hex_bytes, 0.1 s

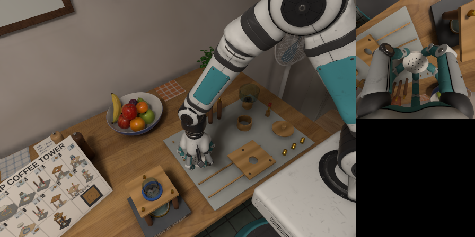R -9 756 496, 1 100 1, -68 0 73, 53, tips 0 -35 146, 33 -11 146, 20 27 146, -20 28 146, -33 -11 146. Base. Camera 949, -8 73 68, 99 10 0

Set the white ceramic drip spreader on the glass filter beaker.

90E83A7A1800800800C2B800800800800800800800800800800800800800800800800800800
